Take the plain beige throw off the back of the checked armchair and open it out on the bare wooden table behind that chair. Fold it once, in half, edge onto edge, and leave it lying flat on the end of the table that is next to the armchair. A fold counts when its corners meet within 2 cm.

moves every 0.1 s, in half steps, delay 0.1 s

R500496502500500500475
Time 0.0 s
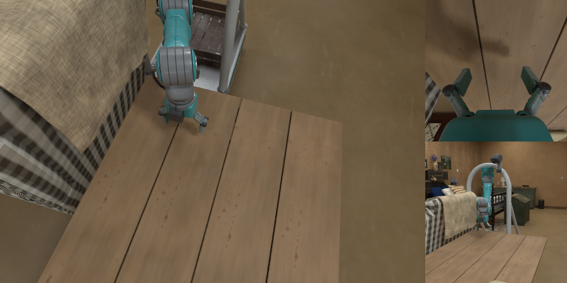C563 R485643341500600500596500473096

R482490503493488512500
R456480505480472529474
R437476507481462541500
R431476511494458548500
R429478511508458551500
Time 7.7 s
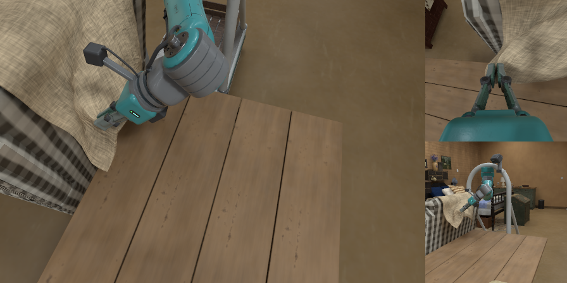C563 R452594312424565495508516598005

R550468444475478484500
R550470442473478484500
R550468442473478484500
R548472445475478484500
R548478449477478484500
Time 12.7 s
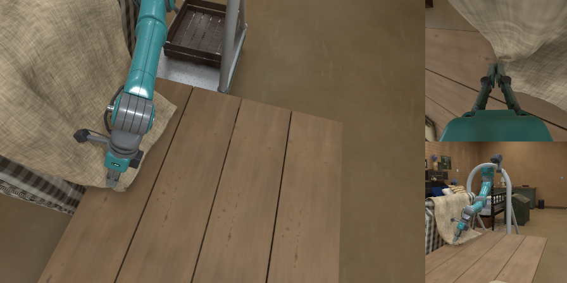C563 R440646300460585467506539592004

R523446494
R527448492
R531452490
R533452488
R529456490
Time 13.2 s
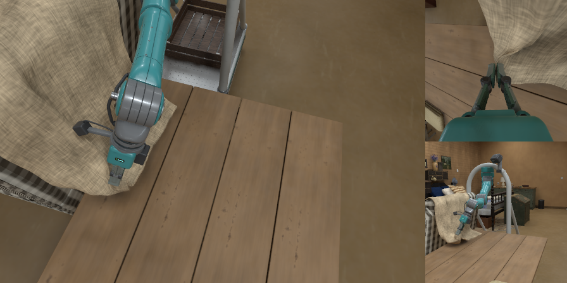C563 R447633297460585467506539592004

R516472495
R506488500
hold
hold
hold
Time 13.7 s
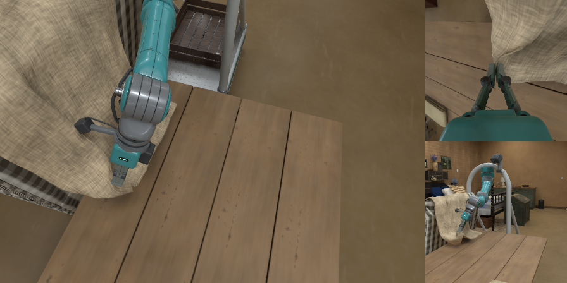C563 R450628295460585467506539592004

hold
hold
hold
hold
hold
hold
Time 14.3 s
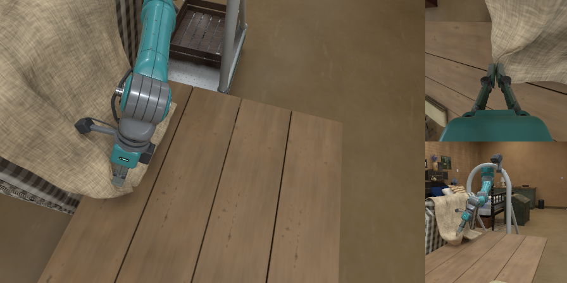C563 R450628295460585467506539592004

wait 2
R512476495496498500500
R527454488494498500500
R533446484492498497500
R531448484492496497500
R531448484492496499500
R533450484492496499500
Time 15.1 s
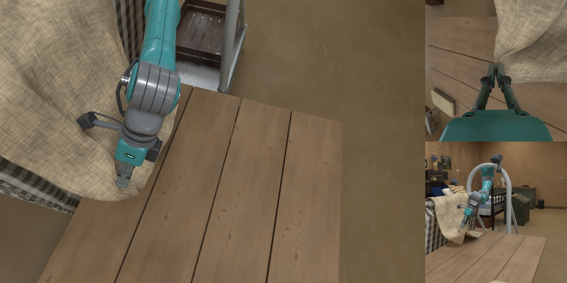C563 R457619292462584462505543590004

R535452485492496499500
R537454485490494497500
R539454485490494497500
R535456485490496499500
R523470492
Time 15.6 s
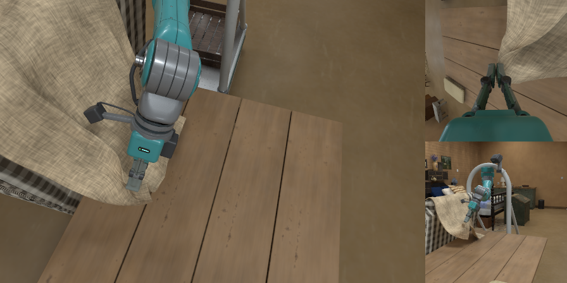C563 R467606287465581454501550587004

R506490500498498500500
hold
hold
hold
hold
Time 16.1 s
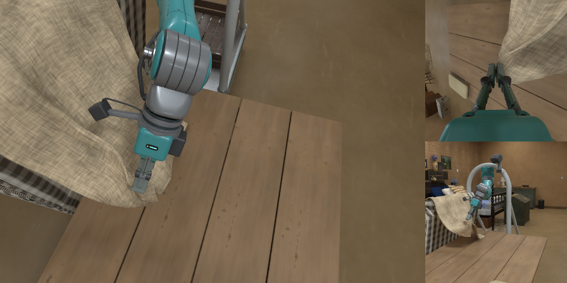C563 R470603285465580451500552585004

hold
hold
hold
hold
hold
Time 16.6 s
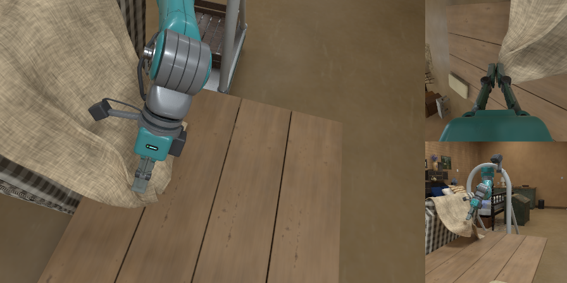C563 R470603285465580451500552585004

hold
hold
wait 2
R493520489492496497500
R488542477484494497500
R484554479484492497500
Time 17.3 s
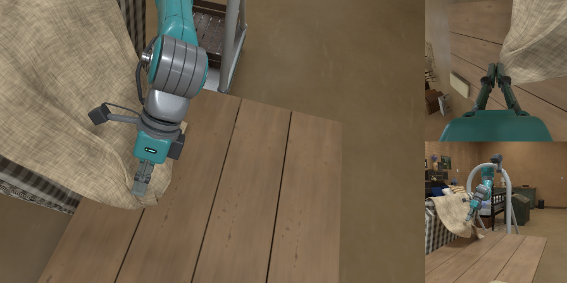C563 R469607283467578448499555583004

R489550485488492499500
R490554499494496500500
R495552514498500500500
R496548532504504500500
R501542544510506501500
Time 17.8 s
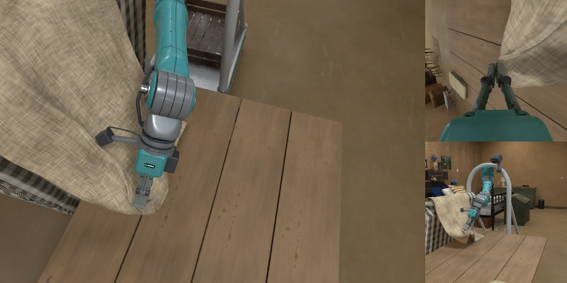C563 R466622282469575442497560580004

R502540548512506501500
R502538550510506503500
R502536552508504503500
R504536552
R504534552502502500500
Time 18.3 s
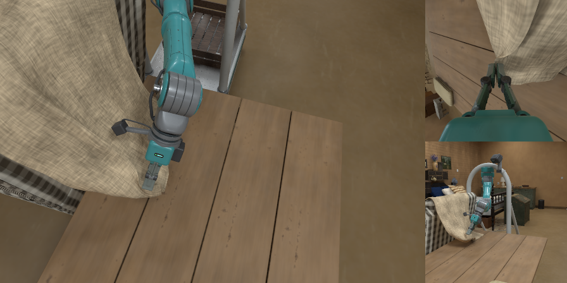C563 R467633296466580450500553585004

R506534553
R504534552
R504532548
R502518530
R501504510
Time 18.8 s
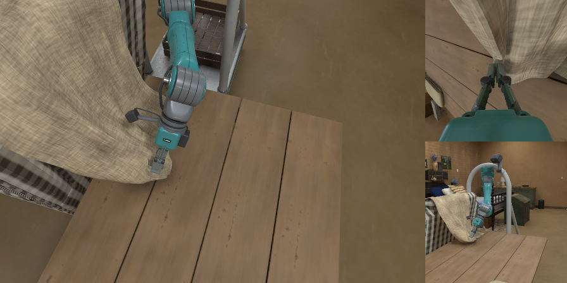C563 R469643309465580451500553585004

hold
hold
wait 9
R500498504
R505502516
R510508529
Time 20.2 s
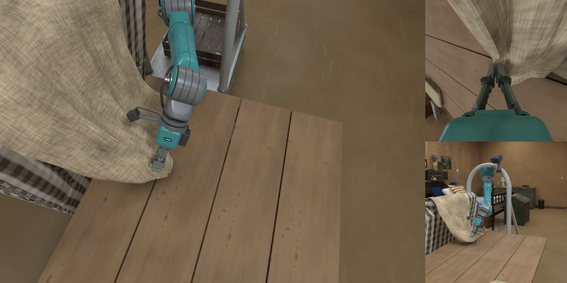C563 R469643309465580451500552585004

R514510533
R514508533
R512508533
R510508531
R506506521
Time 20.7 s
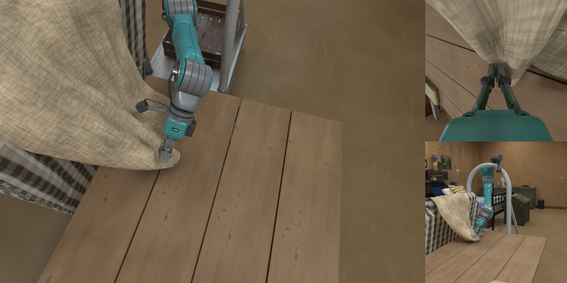C563 R472646318465580451500553585004

hold
hold
hold
hold
hold
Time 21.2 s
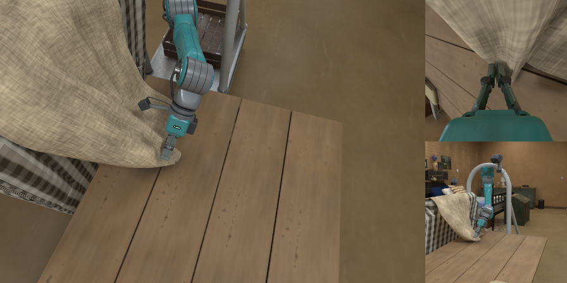C563 R473647320465580451500552585004

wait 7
R494500504514500495500
R488502505531500492500
R486502505535500491500
R486502505535500489500
R488502505537500489500
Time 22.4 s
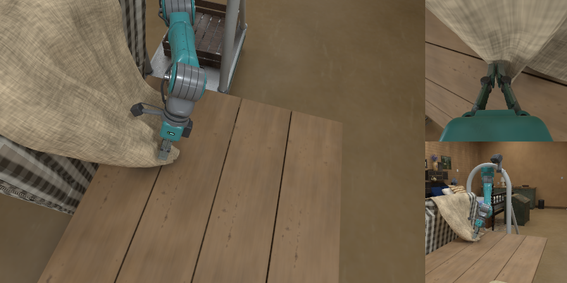C563 R470648320470590469503534594004

R485502507537500491500
R485502507535500491500
R487502507533500490500
R492498505521500494490
R496498506
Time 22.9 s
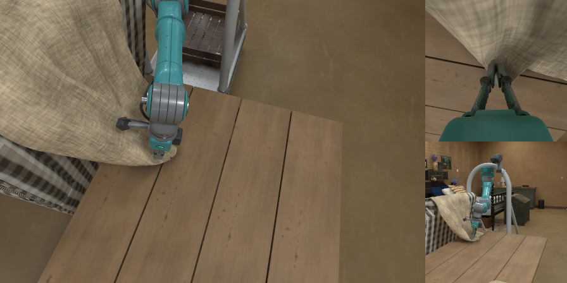C563 R467649321478598499504502600005

hold
R500500502500500500500
hold
hold
hold
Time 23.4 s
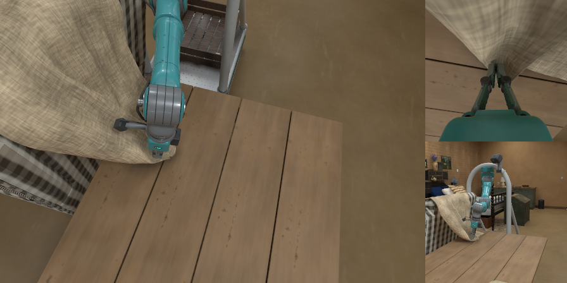C563 R467649321479598500504501600004

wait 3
R496502522
R489502539
R486504547
R484504547
R479504545
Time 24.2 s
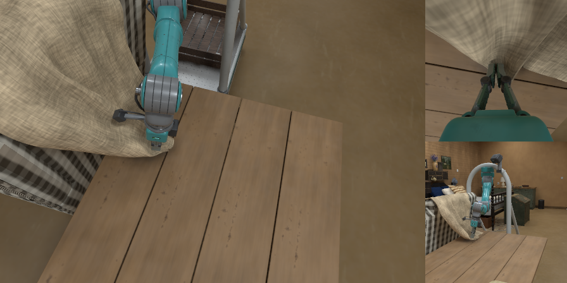C563 R465649328479598499504502600004

R471504540
R467504538
R469504536
R482504525
R493502510
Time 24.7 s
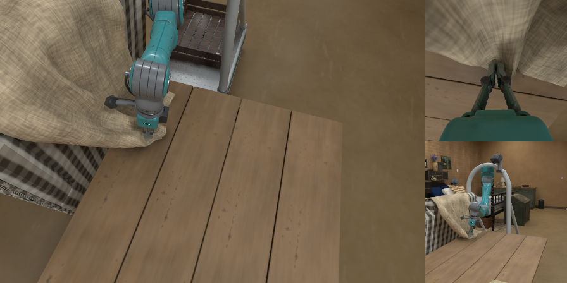C563 R458649338479598499504502600003

hold
hold
hold
hold
hold
hold
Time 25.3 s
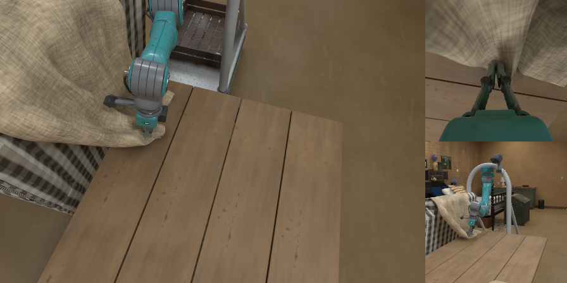C563 R457649338479598500504501600003

hold
hold
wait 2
R498502504500500500517
hold
hold
